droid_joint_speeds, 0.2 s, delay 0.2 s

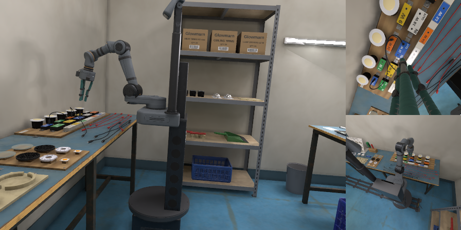R joints -12 22 11 104 -14 65 -11, 576 -16 933, 18 2 -98, -31 -95 -8, 24. Torso joints 634. Base. Camera -154 1601 1124, 6 -99 -16, -100 -7 6

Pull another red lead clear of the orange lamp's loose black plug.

[-0.20, -0.04, 0.17, -0.24, -0.24, 0.81, 0.72, 0.81, 0.000, 0.000, 0.000, 0.00]
